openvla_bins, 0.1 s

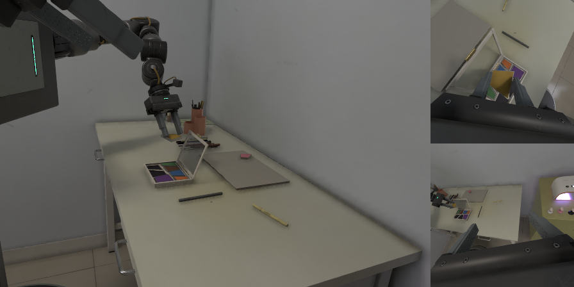R -123 -112 345, 58 40 71, 67 27 -69, 110. L -138 -37 1015, 33 94 -11, -71 17 -68, 45. Camera 420, 6 -95 -30

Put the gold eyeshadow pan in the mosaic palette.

128 128 128 128 128 128 255 119 144 127 127 143 132 93
